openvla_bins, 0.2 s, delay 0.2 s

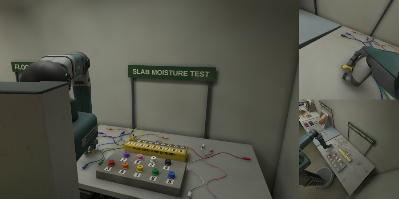R -364 314 1151, -38 85 37, 37 -23 90, 3, tips 17 33 107, 19 57 109, 7 44 67. Base. Camera 597, 0 -97 -25

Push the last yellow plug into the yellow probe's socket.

128 128 129 148 141 162 0 128 128 128 128 128 128 128 128 128 128 128 128
